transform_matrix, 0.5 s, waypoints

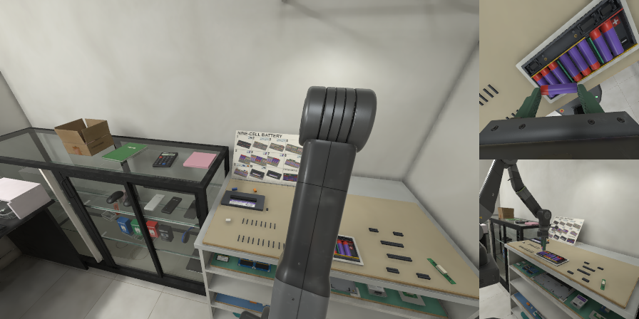R 471 -48 933, 0 1 -100, -37 -93 -1, 64. Base. Camera -85 34 1552, 80 33 -50, 38 -93 0
matrix: 0.931 -0.366 0.002 0.471 -0.366 -0.931 0.006 -0.048 0.000 -0.006 -1.000 0.933; gripper: 0.064
base: 0.000 0.000 0.000

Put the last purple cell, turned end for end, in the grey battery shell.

matrix: 0.398 -0.918 -0.003 0.499 -0.918 -0.398 -0.005 -0.160 0.003 0.004 -1.000 0.932; gripper: 0.053
